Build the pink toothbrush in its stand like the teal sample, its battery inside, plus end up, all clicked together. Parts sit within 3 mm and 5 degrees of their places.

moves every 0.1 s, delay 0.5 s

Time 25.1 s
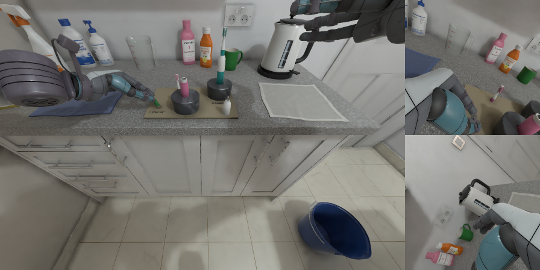C547 R558511346427517566568532566119t521486652i530630654m506630655e654574263 L456563355577561521533491406001t522458654i524427656m508446593e336508246

L510494501499500518500m500500496
L510495501499500519500m500500496
L510496501499500518500
L507497500499499513500m500500496
L504498500
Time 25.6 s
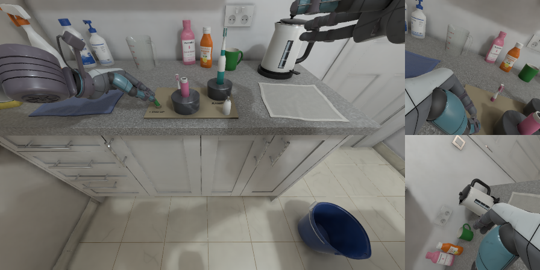C547 R558511346427517566568532566119t521486652i530630654m506630655e654574263 L457563355572566521534493406000t521457653i524428655m508446588e338504248

L500499500500500502500m500500497
L499500500m500499497
hold
L501498500
L501493500m500499499
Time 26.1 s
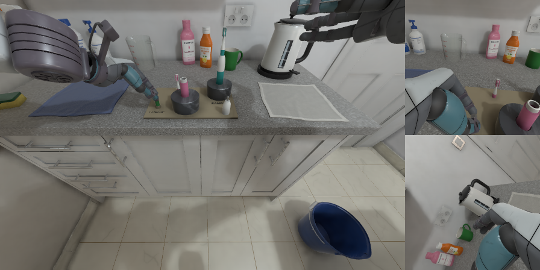C547 R558511346427517566568532566119t521486652i530630654m506630655e654574263 L460562355551584520535501406000t521457653i524428655m509446582e349484257

L500485500
L500477500499500499500
L504468500
L509461500
L516456500
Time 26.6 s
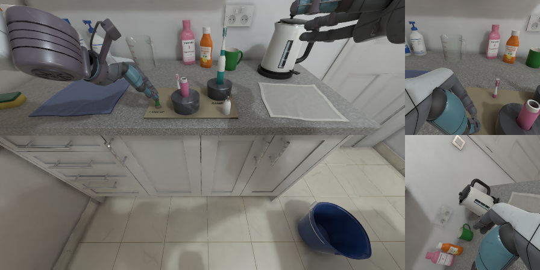C547 R558511346427517566568532566119t521486652i530630654m506630655e654574263 L460561355550584520535501406000t521457653i524428655m509445579e350482257

L524455501499500499500
L532459501
L537466501499500499500
L538476501499500498500e527476514
L536487501e525482516
